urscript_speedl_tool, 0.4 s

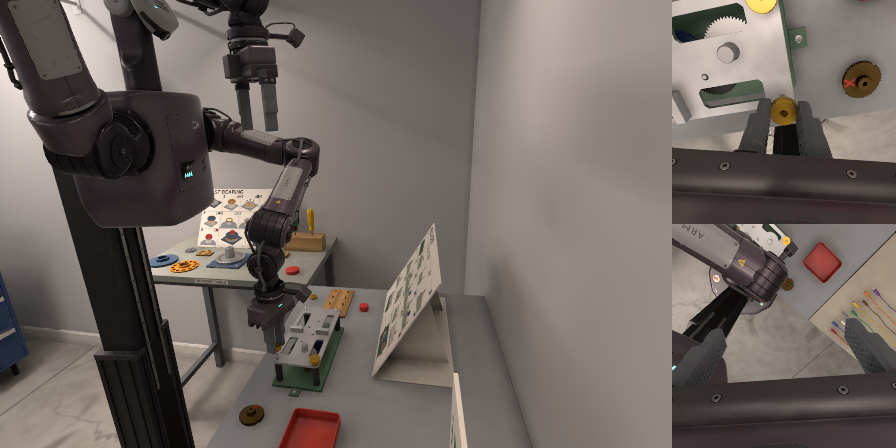R -141 16 680, 0 100 0, 54 0 -84, 110. L -167 510 723, -1 100 0, -47 0 -88, 23. Base. Camera 622, -2 30 95, 100 5 0

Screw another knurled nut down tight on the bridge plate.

speedl(in_tool([0.000, 0.000, 0.000, 0.00, 0.00, 0.00]), a=5) # right
rq_move(0) # right
speedl(in_tool([-0.002, 0.000, 0.010, 0.00, 0.00, 0.00]), a=5) # left
rq_move(255) # left
set_base([0.000, 0.000, 0.000])
